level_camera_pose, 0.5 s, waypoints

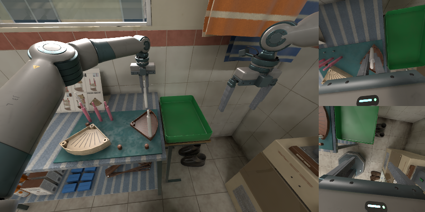R 329 316 366, 0 100 0, 100 0 9, 128. L -88 384 599, -1 100 -1, 100 1 9, 17. Base. Camera 582, 0 64 76, 100 0 0
R582579342500600500600500509128 L478596400499600499600501509017 B500500500

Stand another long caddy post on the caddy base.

L482598400500600500600500509000
